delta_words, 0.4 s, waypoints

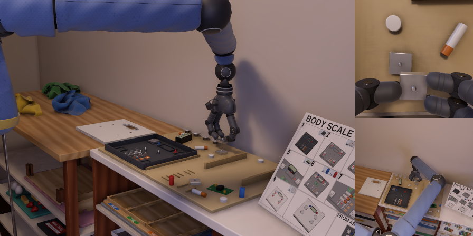R 181 529 1680, 0 100 1, -55 -1 84, 26, tips 0 -25 159, 15 23 161, -15 23 161. Base. Camera 588, 0 26 97, 100 -2 0

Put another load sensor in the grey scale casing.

R left 118 up 7 near 45 tipnear 6 ccw 3 tipright 4 close 15t500506497i500496499m500497499 B500500500
